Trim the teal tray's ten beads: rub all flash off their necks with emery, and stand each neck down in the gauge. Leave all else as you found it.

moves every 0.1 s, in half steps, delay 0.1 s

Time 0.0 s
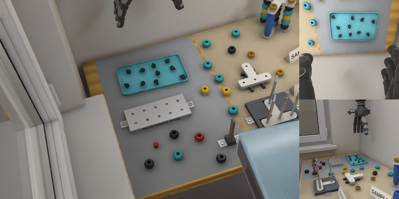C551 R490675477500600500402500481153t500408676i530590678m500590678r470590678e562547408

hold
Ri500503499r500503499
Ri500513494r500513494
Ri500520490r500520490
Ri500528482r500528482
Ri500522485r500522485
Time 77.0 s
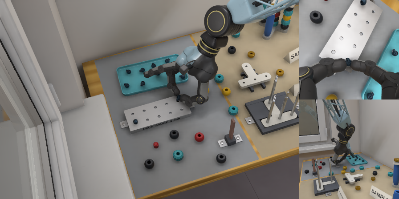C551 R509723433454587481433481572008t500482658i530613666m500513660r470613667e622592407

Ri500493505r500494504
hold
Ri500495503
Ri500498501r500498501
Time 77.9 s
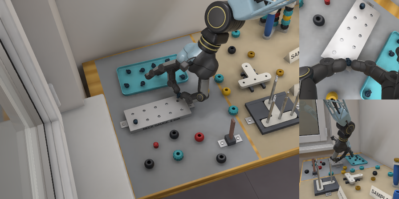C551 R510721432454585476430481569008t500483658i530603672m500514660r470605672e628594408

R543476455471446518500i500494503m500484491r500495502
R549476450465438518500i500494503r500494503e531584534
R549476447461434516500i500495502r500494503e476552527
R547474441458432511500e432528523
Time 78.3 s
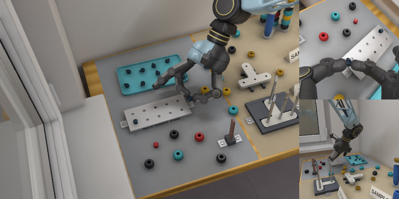C551 R519715422460572443410482541008t500483658i530598675m500513660r470599674e634609414

R545476443457432506500e408526524
R547476444456434502500e403532523
R545476443458434498500e408546524
R545478443459434494500
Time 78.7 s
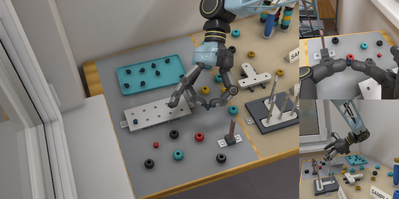C551 R530709409492549413401483500008t500483658i530595676m500513660r470596676e617615418

R539492454472452493500
R531506466483474493500
R521506481492488497500
R506504492
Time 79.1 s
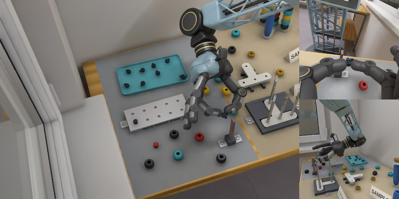C551 R538707401518534408404484475008t500483658i530595676m500513660r470596676e611620420

hold
hold
hold
R502498496515486505500
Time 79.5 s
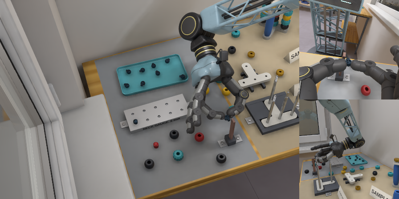C551 R538708399520532408405484474008t500483658i530595676m500513660r470596676e610621420

R503498492526474508500
R503504492521480508500
R504516496508492503500
R504528502
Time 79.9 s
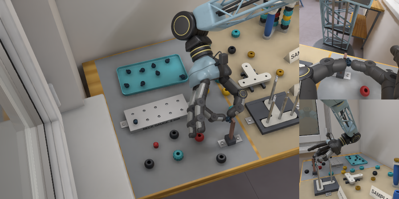C551 R539709398529544415409485460008t500483658i530595676m500513660r470596676e607614418

R501538499
R503546500
R503544500
R500534500
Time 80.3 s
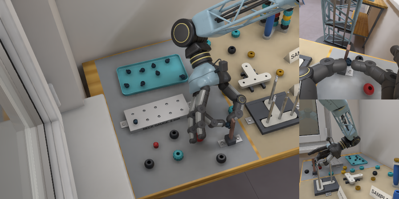C551 R539716398530545416410484460008t500483658i530595676m500514660r470596676e606619419

R497522503
R497498503
R499476501
R500456500e512472492
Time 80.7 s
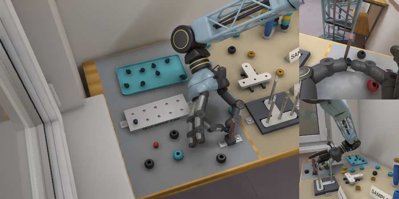C551 R539720399530545416410485460008t500483658i530595676m500514660r470596676e605620420

R500446500e516468491
R501450499
R503464497t500511493m500485492r500499500
R503488497500500500500
